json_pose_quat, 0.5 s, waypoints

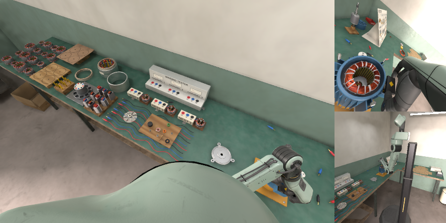R 375 -450 157, -2 -1 -100, -39 -92 2, 29, tips 21 24 130, 22 89 131, 8 54 76, -13 52 68. Base. Head 19 54. Camera 98 25 923, 55 19 -81, 33 -94 0
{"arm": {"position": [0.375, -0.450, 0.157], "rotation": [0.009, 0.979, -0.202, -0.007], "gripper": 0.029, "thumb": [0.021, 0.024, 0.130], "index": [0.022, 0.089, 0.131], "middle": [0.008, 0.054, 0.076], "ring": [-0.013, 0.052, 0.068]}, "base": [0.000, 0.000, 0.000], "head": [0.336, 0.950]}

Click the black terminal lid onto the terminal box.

{"arm": {"position": [0.376, -0.451, 0.150], "rotation": [0.019, 0.976, -0.219, -0.007], "gripper": 0.013, "thumb": [0.021, 0.030, 0.128], "index": [0.023, 0.083, 0.129]}, "head": [0.333, 0.950]}
